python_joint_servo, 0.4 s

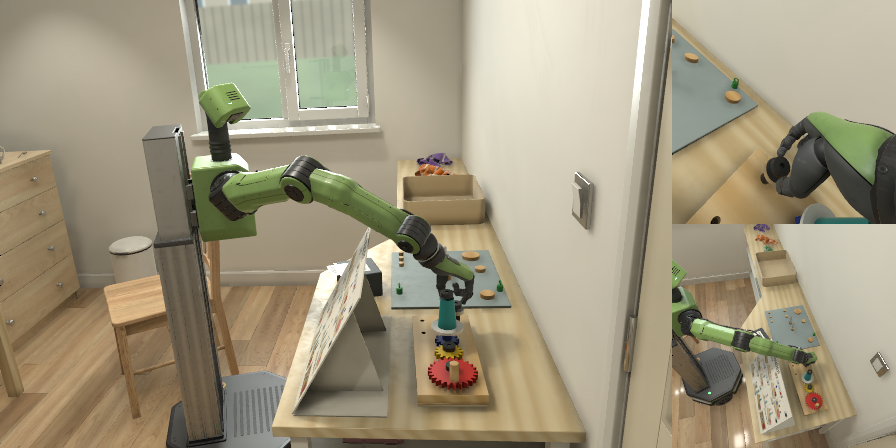R joints -53 127 58 31 131, 579 -565 93, 1 3 -100, 100 -6 1, 16, tips 7 26 124, 23 69 125, 6 45 69, -11 41 61. Torso joints 540. Base. Camera 119 -1747 737, 14 94 -32, 98 -17 -6
arm.servo_j([-0.920, 2.217, 1.020, 0.539, 2.279])
arm.gripper.move(0.016)
arm.move_thumb(0.007, 0.026, 0.124)
arm.move_index(0.023, 0.069, 0.125)
arm.move_middle(0.006, 0.045, 0.069)
arm.move_ring(-0.011, 0.041, 0.061)
torso.move(0.540)
base.move(0.000, 0.000, 0.000)

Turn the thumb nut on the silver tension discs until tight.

arm.servo_j([-0.919, 2.218, 1.022, 0.536, 2.280])
arm.gripper.move(0.000)
arm.move_thumb(0.008, 0.045, 0.123)
arm.move_index(0.025, 0.051, 0.122)
arm.move_ring(-0.011, 0.041, 0.062)
